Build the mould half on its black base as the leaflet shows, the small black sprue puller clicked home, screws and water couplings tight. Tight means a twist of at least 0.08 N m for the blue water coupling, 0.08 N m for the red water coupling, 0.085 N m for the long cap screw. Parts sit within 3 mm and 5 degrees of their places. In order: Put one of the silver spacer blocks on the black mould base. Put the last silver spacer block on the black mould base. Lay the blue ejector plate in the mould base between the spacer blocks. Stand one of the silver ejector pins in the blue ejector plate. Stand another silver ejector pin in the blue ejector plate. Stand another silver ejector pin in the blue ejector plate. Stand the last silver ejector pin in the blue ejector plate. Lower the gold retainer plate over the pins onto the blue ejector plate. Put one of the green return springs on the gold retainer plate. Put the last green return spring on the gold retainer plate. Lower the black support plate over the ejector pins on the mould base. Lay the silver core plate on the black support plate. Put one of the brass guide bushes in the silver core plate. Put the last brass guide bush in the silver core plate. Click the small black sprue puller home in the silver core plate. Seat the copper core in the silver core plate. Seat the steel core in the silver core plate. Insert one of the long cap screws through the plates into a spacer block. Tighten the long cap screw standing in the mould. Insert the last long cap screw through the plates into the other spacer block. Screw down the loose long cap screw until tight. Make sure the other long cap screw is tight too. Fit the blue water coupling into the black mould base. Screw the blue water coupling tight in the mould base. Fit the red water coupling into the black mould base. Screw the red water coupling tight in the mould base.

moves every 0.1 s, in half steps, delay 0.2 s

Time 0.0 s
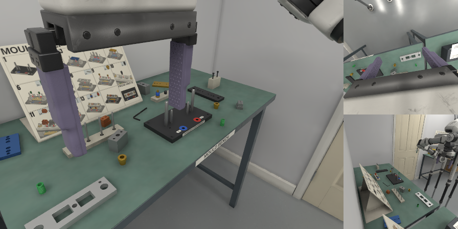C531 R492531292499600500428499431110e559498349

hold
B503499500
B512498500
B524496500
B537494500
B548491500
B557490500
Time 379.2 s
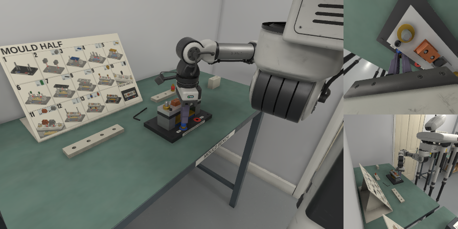C531 R514595397499600500497500600008e604541412

R498502500500620500500e500504500
R498502502500620500500
R498502502500620500500
R498502502500620500500
R498502502500620500500
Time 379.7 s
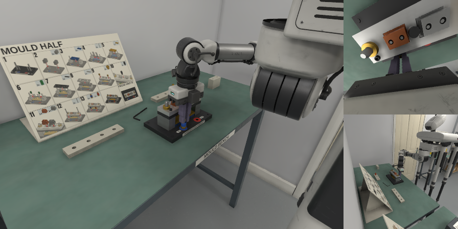C531 R514595397499600501590501543008e604541412

R500502502500620500500
R500502502500618500500e498504502
R500502502500618500500
R500500502500612500500e498504500
R500500502500574500500
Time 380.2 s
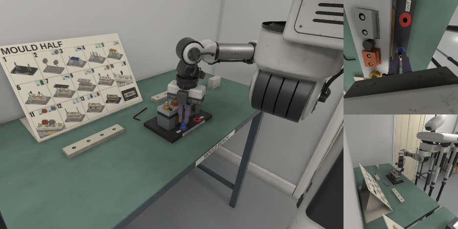C531 R514595396499600501588501452008e604541412

hold
hold
hold
R500500502502500500510
R500500502502498500505
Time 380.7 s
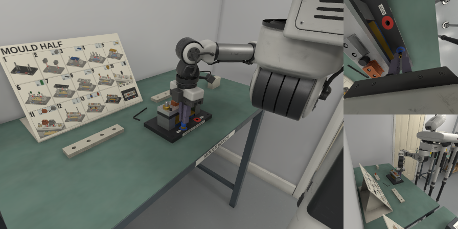C531 R514595397499600501559501420008e604541412

R500500502500494500500
R500500502500482500500
R500500500500446500500
R498500500500406500500
R500500498500384500500
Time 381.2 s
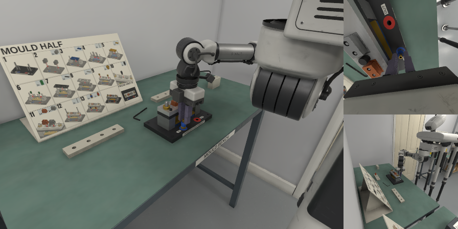C531 R514595397499600501566501425014e604541412

R500500500500380500500e498500500
R500500500500380500500
R500500500500380500500
R500500500500380500500
R500500500500382500500
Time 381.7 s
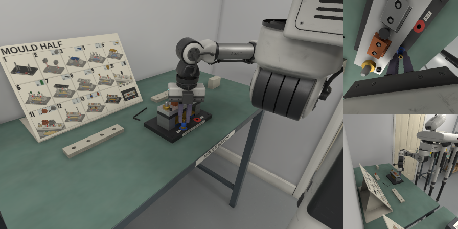C531 R514595397499600501599501517013e604540412

R500500500500382500500e500502500
R500500498500380500500
R500500498500380500500
R500500500500380500500
R500500500500380500500e500504500
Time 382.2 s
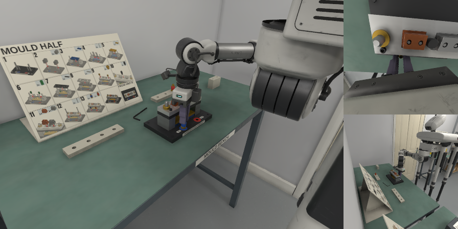C531 R514595396499600500534500594013e604540412

R500500500500380500500
R500500500500380500500
R500500500500380500500
R500500500498382500500
R502500500498382500500
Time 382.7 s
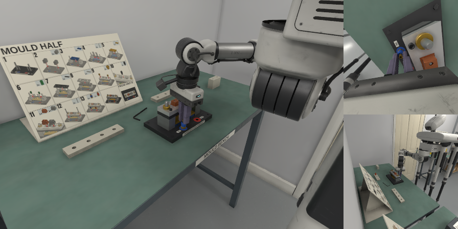C531 R514595396499600501427499568013e604539413

R500500500500380500500e502504500
R500500500500380500500
R500500500500380500500
R500500502500380500500
R500500500500380500500e502504500
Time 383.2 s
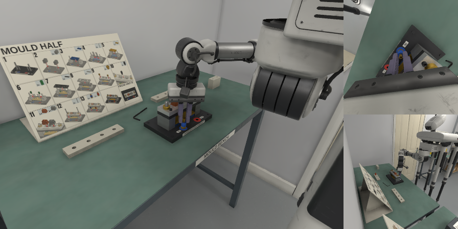C531 R514595396500600500405500470013e603539413

R500500500500382500500
R500500500500382500500
R500500500500388500500
R500500500500426500500
hold
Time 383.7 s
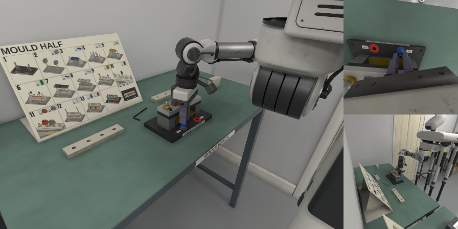C531 R514595397500600501477500403013e603538413

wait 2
R500500500500500500487
R500500502502502500500
R498500502502506500500
R498500500500518500500
R500500500500554500500e498506502
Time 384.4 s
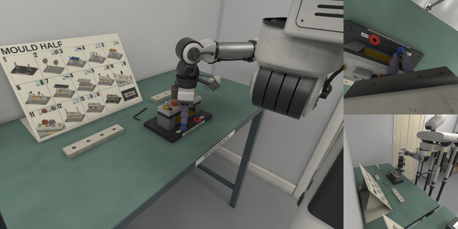C531 R514595397499600501490501401013e604538413

R500500500500594500500
R500500500500614500500
R500500500500620500500
R500500500500620500500
R500500500500620500500
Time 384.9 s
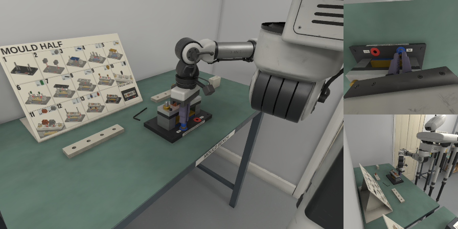C531 R514595397500600501438501422008e603538413

R500500500500620500500
R500502500500620500500
R500502500502620500500
R500502500502618500500
R498502500500618500500
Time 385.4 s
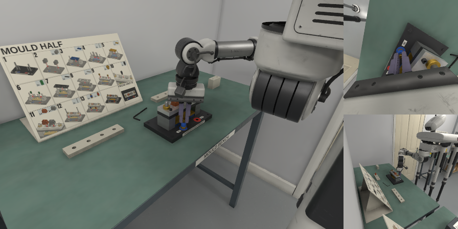C531 R514596397500600500401500516008e603536413

R498502500500620502500
R498502500500620502500
R498502500500620500500
R498502500500620500500
R498502500500620500500
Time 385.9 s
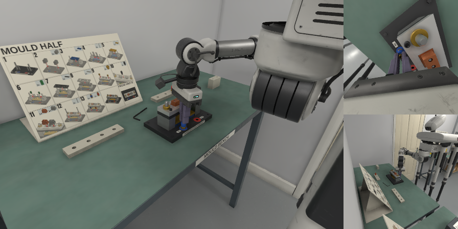C531 R514596397499600500475500597008e604533412

R498502502500620500500
R498502502502620502500
R498502502502620500500
R498502502500618500500
R498502502500618500500
